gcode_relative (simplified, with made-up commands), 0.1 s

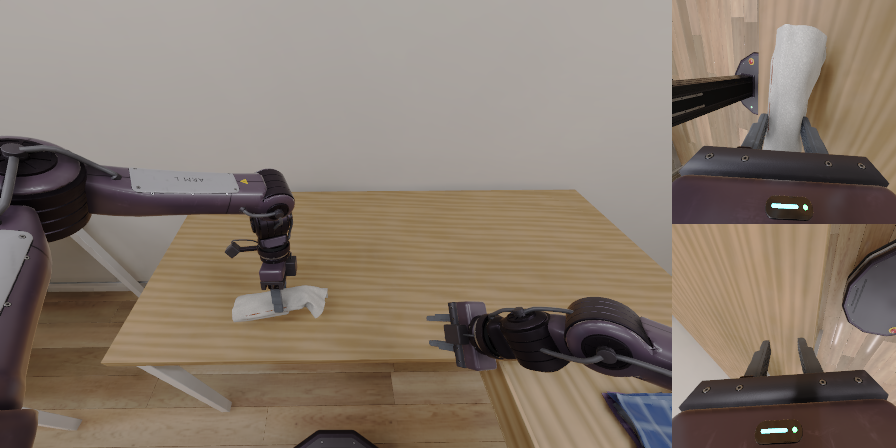R 357 -217 930, 40 34 -85, -91 0 -42, 38. L 436 132 925, -34 -1 -94, 94 2 -34, 45. Base. Head 0 45. Camera 136 -2 1482, 70 0 -71, 0 -100 0

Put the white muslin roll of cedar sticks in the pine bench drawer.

T2 G91 G1 X0.0 Y0.0 Z0.0 A0.0 B0.0 C0.0 S43.1
M100 (base) -1.0 -4.2 0.0
